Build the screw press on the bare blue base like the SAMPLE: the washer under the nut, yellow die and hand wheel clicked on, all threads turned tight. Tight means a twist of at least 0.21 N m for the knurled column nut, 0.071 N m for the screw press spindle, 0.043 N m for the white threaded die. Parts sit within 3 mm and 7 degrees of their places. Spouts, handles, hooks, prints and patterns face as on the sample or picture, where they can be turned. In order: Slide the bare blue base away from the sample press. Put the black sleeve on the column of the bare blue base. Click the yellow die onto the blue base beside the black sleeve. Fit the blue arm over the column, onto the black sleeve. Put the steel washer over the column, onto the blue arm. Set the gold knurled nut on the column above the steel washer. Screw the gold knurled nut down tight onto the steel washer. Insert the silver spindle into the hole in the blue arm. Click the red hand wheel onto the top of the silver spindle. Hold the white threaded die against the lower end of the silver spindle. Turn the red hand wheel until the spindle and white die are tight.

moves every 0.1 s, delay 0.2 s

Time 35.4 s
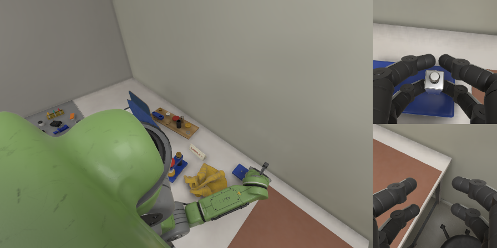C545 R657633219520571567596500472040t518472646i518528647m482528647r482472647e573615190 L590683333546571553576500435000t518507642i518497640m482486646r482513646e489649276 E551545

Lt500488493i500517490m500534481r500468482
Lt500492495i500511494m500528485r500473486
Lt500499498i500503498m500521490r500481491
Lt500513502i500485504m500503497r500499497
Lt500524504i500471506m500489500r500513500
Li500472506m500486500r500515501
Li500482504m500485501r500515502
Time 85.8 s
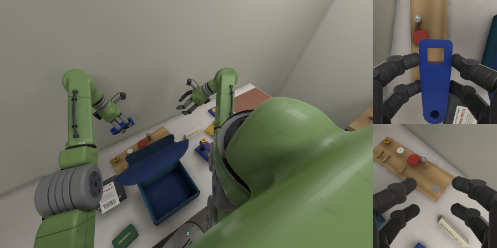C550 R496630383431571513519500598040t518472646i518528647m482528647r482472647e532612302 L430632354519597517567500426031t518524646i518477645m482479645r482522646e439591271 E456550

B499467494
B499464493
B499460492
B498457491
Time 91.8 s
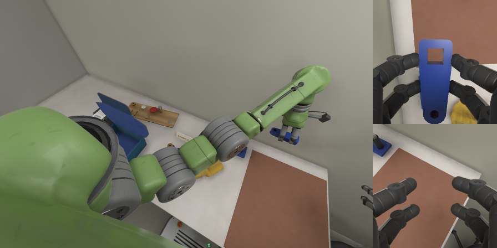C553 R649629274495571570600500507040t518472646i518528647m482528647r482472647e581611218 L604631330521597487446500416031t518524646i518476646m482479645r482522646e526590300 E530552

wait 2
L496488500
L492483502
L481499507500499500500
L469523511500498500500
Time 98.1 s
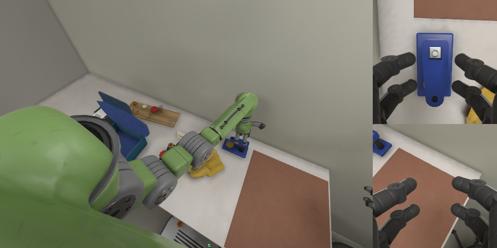C553 R650628274495571570600500507040t518472646i518528647m482528647r482472647e581610218 L576673353521597488453500412045t518530647i518470646m482470646r482530646e507615306 E531552

Lt500520504i500479504m500480504r500521504
Lt500533502i500466502m500466502r500534502
Lt500532498i500464498m500464498r500536498
Lt500524496i500475496m500475496r500525496
Lt500513497
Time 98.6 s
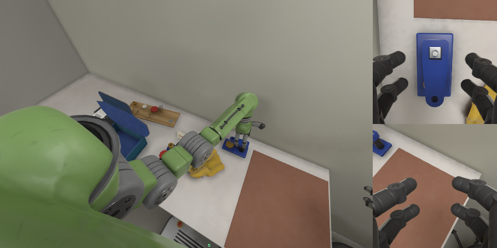C553 R650628274495571570600500507040t518472646i518528647m482528647r482472647e581610218 L576673353521597488453500412096t518556651i518445650m482445650r482556650e507615306 E531552

hold
hold
Lm500499500
L496500500500498499500t500492500i500504500m500504500r500495500
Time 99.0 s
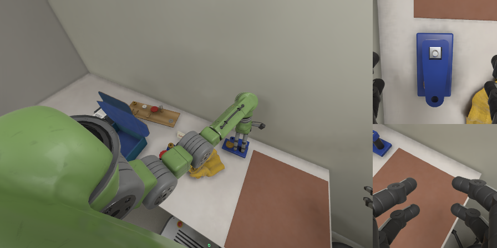C553 R650628274495571570600500507040t518472646i518528647m482528647r482472647e581610218 L576673353521597488453500412126t518574647i518427647m482427647r482573647e507615306 E531552

L489501502499495499500t500487500i500510500m500510500r500490500
L480502505499490498500i500512500m500512500r500488500
L469503508499484496500t500491500i500511500m500511500r500489500
L461504511499480495500t500494500i500511500m500511500r500489500
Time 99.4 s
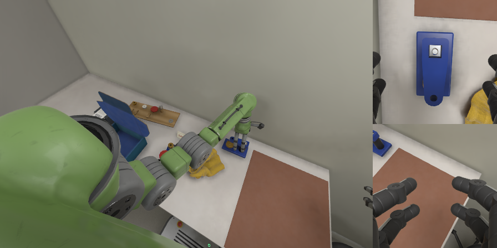C553 R650628274495571570600500507040t518472646i518528647m482528647r482472647e581610218 L573674354523597489458500409115t518565647i518434647m482434647r482566647e503618305 E531552

L457505513499478495500t500495500i500511500m500511500r500489500
L457506514499477495500t500495500i500511500m500511500r500489500
L457506515499477495500t500494499i500511499m500511499r500489498
L457506516500477495500t500493500i500511495m500511495r500488494
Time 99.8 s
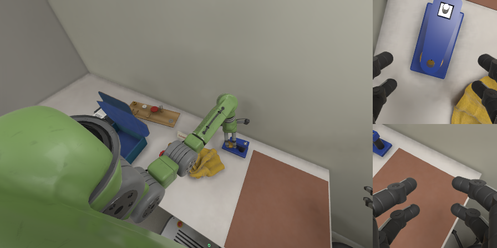C553 R650628274495571570600500507040t518472646i518528647m482528647r482472647e581610218 L558675359532595496487500401094t518556647i518447647m482447647r482553647e490625299 E531552

L458507516500477495500t500492500i500512490m500512490r500488489
L458507517501477495500t500492498i500513485m500513485r500487486
L459506518502476495500t500491494i500511488m500511488r500490489
L459506518502476495500t500491491i500503493m500503493r500497494
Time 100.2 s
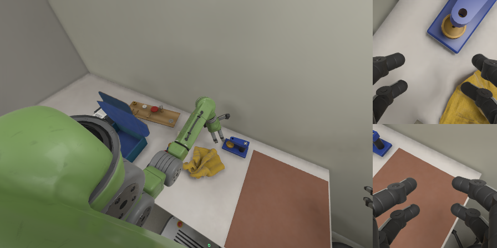C553 R650628274495571570600500507040t518472646i518528647m482528647r482472647e581610218 L540678366539592508521500402069t518548647i518462640m482462640r482537639e479631292 E531552

L460506518503477495500t500491489i500503498m500503498r500498498
L461506519503477496500t500489490
L461506520503476496500t500492499i500507498m500507498r500493498
L462506521504476496500t500502501i500501500m500501500r500499500
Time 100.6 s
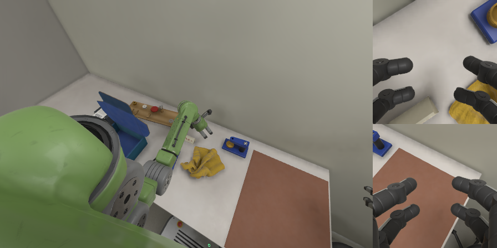C553 R650628274495571570600500507040t518472646i518528647m482528647r482472647e582610218 L523681375540588525554500416050t518535636i518470631m482470631r482530631e472634286 E531552

L462506522505477497500t500501497
L463506523505477497500t500499495
L464506523505477497500t500496496
L464506523505476498500t500498500i500505498m500505498r500495498
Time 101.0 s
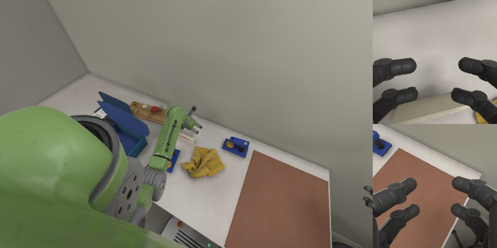C553 R650628274495571570600500507040t518472646i518528647m482528647r482472647e582610219 L506683385533584543579500439044t518532633i518472630m482472630r482528630e468636283 E531552

L464505525506476499500t500502501i500499500m500499500r500501500
L465506526506476499500t500499499i500499500m500499500r500501500
L466506527506476499500t500499499
L468505526506477500500
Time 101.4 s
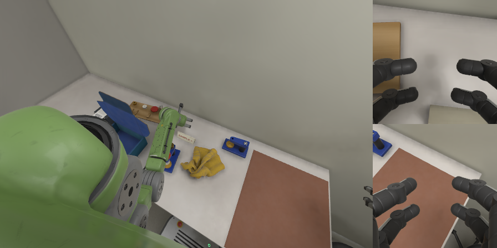C553 R650628274495571570600500507040t518472646i518528647m482528647r482472647e582610219 L491686396519580558595500470042t518531632i518473630m482473630r482527630e467638284 E531552

L471504524505480500500
L476504521504483500500
L483502515503488501500
L490501509502492501500
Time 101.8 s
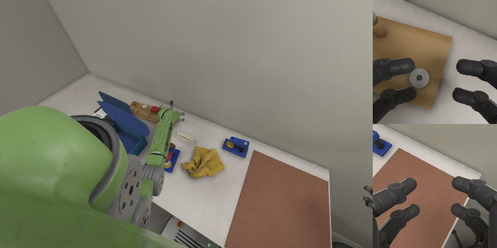C553 R650628274495571570600500507040t518472646i518528647m482528647r482472647e582610218 L477688407500575566600499501042t518529630i518472630m482472630r482529630e468637289 E531552

hold
L499499500501499500500
L500499499
hold
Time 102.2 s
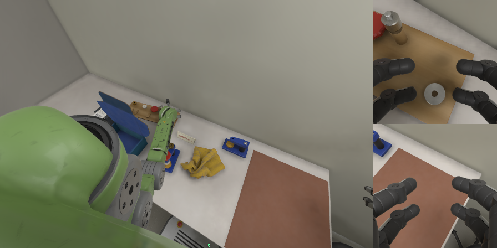C553 R650628274495571570600500507040t518472646i518528647m482528647r482472647e581610218 L473689410493573567599500511042t518529630i518472630m482472630r482529630e468637291 E531552

hold
hold
L500500500
hold
hold
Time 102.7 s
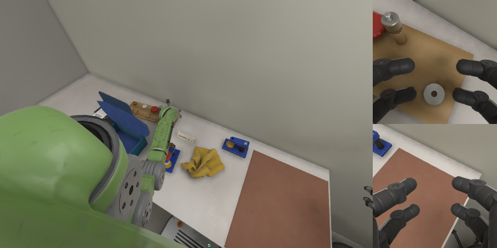C553 R650628274495571570600500507040t518472646i518528647m482528647r482472647e582610218 L473689410493573568599500511042t518529630i518472630m482472630r482529630e468637291 E531552

hold
L499505499
L500511499
L500514499
L499514499
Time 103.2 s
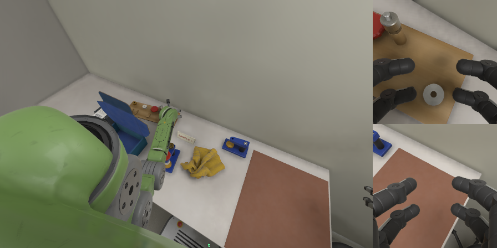C553 R650628274495571570600500507040t518472646i518528647m482528647r482472647e582610218 L473691410493573568599500511042t518529630i518472630m482472630r482529630e468638292 E531552

L499512499
L499510498
L500507499
L499506499
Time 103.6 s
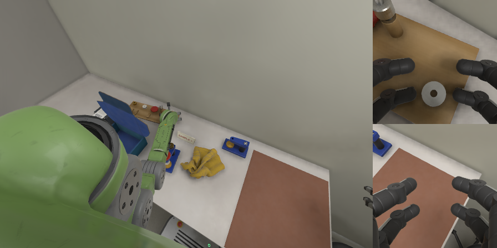C553 R650628274495571570600500507040t518472646i518528647m482528647r482472647e582610218 L473697410493573568599500511042t518529630i518472630m482472630r482529630e468638292 E531552

hold
hold
Lm500499501r500500501
hold
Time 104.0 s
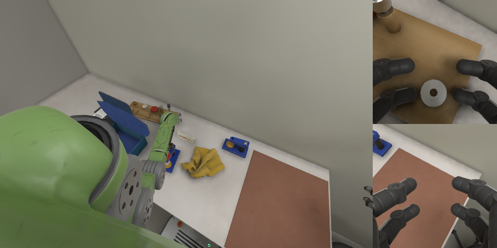C552 R650628274495571570600500507040t518472646i518528647m482528647r482472647e581610219 L473698410493573568599500511042t518529630i518472630m482472630r482529630e468639292 E531552

Lt500496500i500502500m500502501r500498501
Lt500494500i500505500m500504500r500495500
Lm500505500r500495500
Li500504500m500505500r500495500
Lt500498500i500504500m500505500r500495500
Li500504500m500504500r500495500
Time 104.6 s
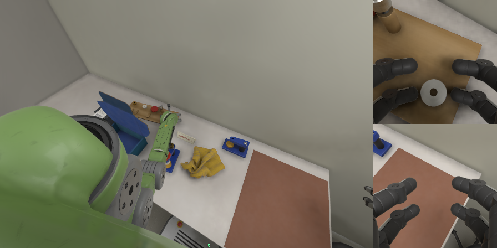C552 R650628274495571570600500507040t518472646i518528647m482528647r482472647e582610219 L473698410493573568599500511032t518524630i518476630m482475630r482525630e468639292 E531552

Lt500498500m500504500
Lt500497500
Lt500500499i500502499r500498499
Lt500499499i500505498m500505498r500495498
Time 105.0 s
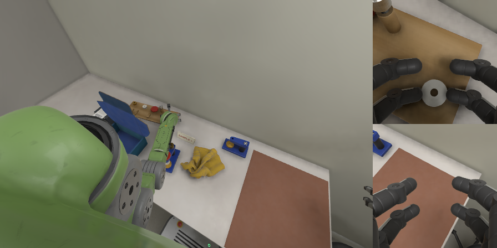C552 R650628274495571570600500507040t518472646i518528647m482528647r482472647e582610219 L473698410493573568599500511025t518521631i518480630m482479630r482521630e468639292 E531552

Lt500498498i500507497m500508497r500492497
hold
Lt500498499r500492497
hold
hold
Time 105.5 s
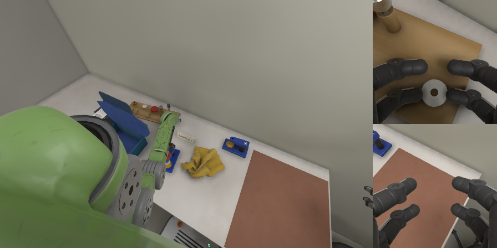C552 R650628274495571570600500507040t518472646i518528647m482528647r482472647e582610219 L473698410493573568599500511016t518519628i518486627m482479630r482521630e468639292 E531552

Lt500501502i500494503m500502500r500498500
Lm500502501r500498501
hold
Lm500503501
L499502500i500499501m500503500r500497500
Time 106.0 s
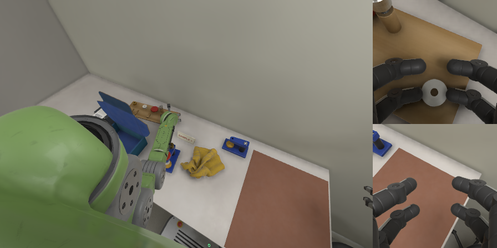C552 R650628274495571570600500507040t518472646i518528647m482528647r482472647e582610219 L473698410493573568599500511022t518520630i518481630m482479631r482521631e468639293 E531552

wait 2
Lm500504499
L499501500
L499497499r500496499
L500492499m500505499
L501487499
L502485498
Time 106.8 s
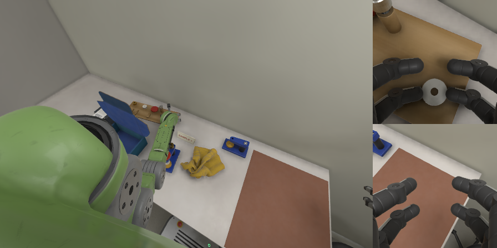C553 R650628274495571570600500507040t518472646i518528647m482528647r482472647e582610218 L473697410493573568599500511023t518520630i518481631m482479631r482521632e468638292 E531552

L506485496500501500500m500505498r500495498
L512485494500503500500
L524486490500507500500m500505497r500495497
L536487485500510500500r500494497
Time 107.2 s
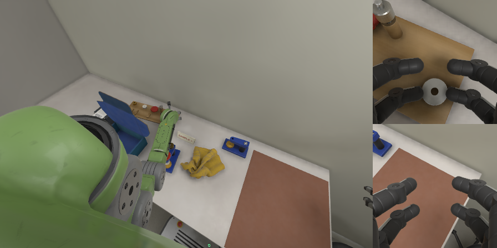C553 R650628274495571570600500507040t518472646i518528647m482528647r482472647e582610218 L476691409493573568600500510023t518520630i518481631m482479632r482521632e469638290 E531552

L545487481500511500500
L548487479500512500500m500506497r500494497
L550487478500512500500
L550487479500512499500r500493497
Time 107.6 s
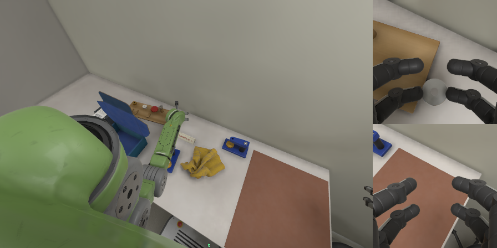C553 R650628274495571570600500507040t518472646i518528647m482528647r482472647e582610218 L492686403503573568600500496023t518520630i518481631m482479631r482521631e471638285 E531552

L549487479500513499500
L549487479500513499500m500507496r500493496
L549487479500513500500
L549487480499513500500
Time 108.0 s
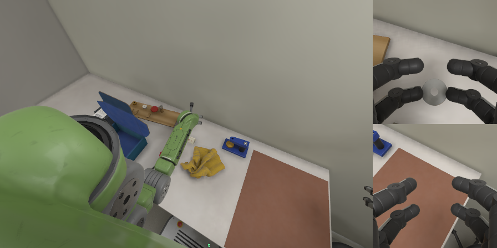C553 R650628274495571570600500507040t518472646i518528647m482528647r482472647e581610219 L514680394515573567597500477023t518520630i518481631m482479631r482521631e473637281 E531552

L549487480499513499500r500492496
L550486480500512499500m500508496
L549487479500512500500
L549487479500513500500
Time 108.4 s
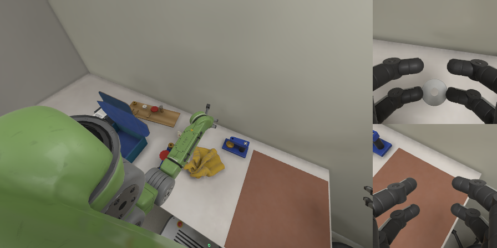C553 R650628274495571570600500507040t518472646i518528647m482528647r482472647e581610219 L536675385527573563592500460023t518520630i518481631m482479631r482521631e477635282 E531552

L549486479500513499500r500491496
L549486479499513499500m500509496
L549486479499513499500
L548487480500512499500
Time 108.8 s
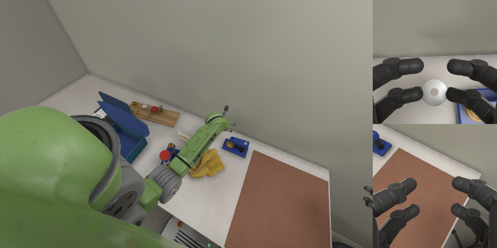C553 R650628274495571570600500507040t518472646i518528647m482528647r482472647e581610219 L558670376538573557583501444023t518520630i518481631m482479631r482521631e484633284 E531552

L544494482500512500500r500490496
L537502484500510500500m500510496
L522511490500506499500
L508514495m500510495
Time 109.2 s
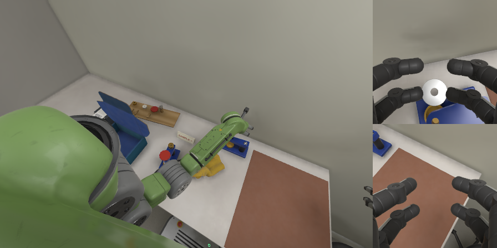C553 R650628274495571570600500507040t518472646i518528647m482528647r482472647e581610219 L579666368547573549572501430023t518520630i518481631m482479631r482521631e492630287 E531552

L500509498
L498502500m500511495r500489495
L498500500
hold
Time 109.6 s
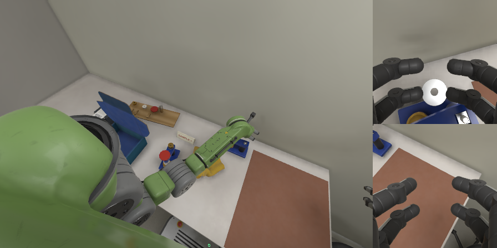C553 R650628274495571570600500507040t518472646i518528647m482528647r482472647e581610218 L583671366549573548569500428023t518520630i518481631m482479631r482521631e493630287 E531552

L499499498
L499500492
L500500484m500512494r500488494
L500501478
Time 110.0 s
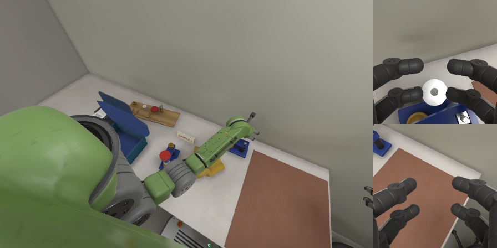C553 R650628274495571570600500507040t518472646i518528647m482528647r482472647e581610218 L583671366549573548569500428023t518520630i518481631m482479631r482521631e492631286 E531552

L501501475
L501502478
L500504483r500487494
L499507491m500513494
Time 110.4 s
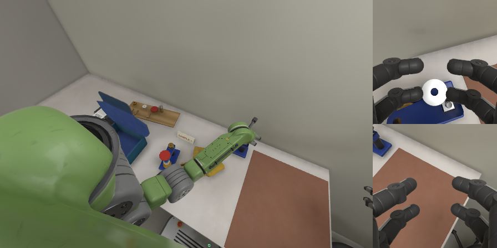C552 R650628274495571570600500507040t518472646i518528647m482528647r482472647e581610219 L584671356549573548569500428023t518520630i518481631m482479631r482521631e490632282 E531552

L499509497
L499510500
L499510500
Lr500486493
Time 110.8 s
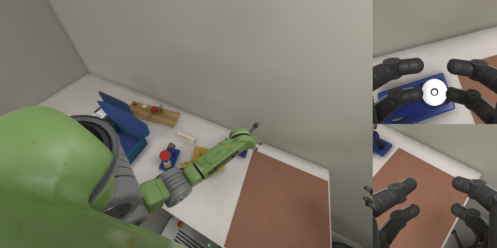C552 R650628274495571570600500507040t518472646i518528647m482528647r482472647e581610219 L584675353549573548569500428023t518520630i518481631m482479631r482521631e489633280 E531552

Lm500514494
Lm500514493
hold
Lt500503501i500497500m500511494r500489494
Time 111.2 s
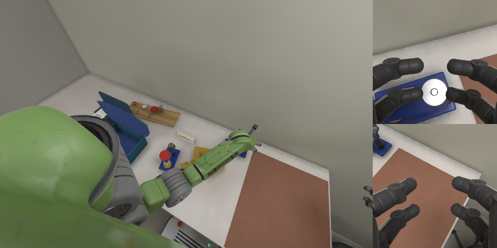C552 R650628274495571570600500507040t518472646i518528647m482528647r482472647e581610219 L585677353549573548569500428023t518520630i518481631m482479631r482521631e490634280 E531552

Lt500509501i500491500m500505495r500495495
Lt500510500i500490500m500502495r500498495
Lm500501495r500500496
Lm500499497r500502498
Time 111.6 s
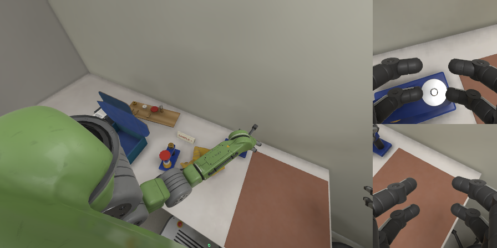C552 R650628274495571570600500507040t518472646i518528647m482528647r482472647e581610219 L585677353549573547569500428033t518525631i518476631m482478630r482521629e489634280 E531552

Lm500498499r500503500
Lm500496501r500505501
Lm500494503r500506503
Lm500494504r500506503
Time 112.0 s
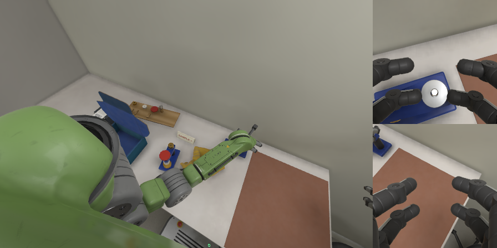C553 R650628274495571570600500507040t518472646i518528647m482528647r482472647e581610219 L584677353549573548569500428044t518530631i518470631m482477627r482523627e489634280 E531552

hold
L499498500m500497501
L498491500r500501501
L498483499m500499500
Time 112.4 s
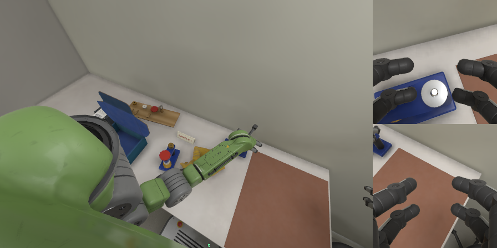C552 R650628274495571570600500507040t518472646i518528647m482528647r482472647e581610219 L585677353549573548569500428044t518530631i518470631m482471630r482529630e489634280 E531552

L498474497
L497467493501500499500
L496459490502500498500
L495454488503500497500e495497495
